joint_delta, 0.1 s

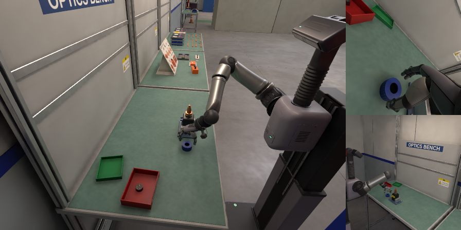R joints 123 27 44 120 65 65 -60, 479 -71 54, 0 0 -100, 93 -38 0, 65, tips 13 0 104, 20 78 106, 5 78 106, -8 34 55. Torso joints 784. Base. Camera 537 667 710, 3 -83 -56, -100 -5 3

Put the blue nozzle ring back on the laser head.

R473490487494469493526498t500503500i500499500m500498500r500499500 B500500500
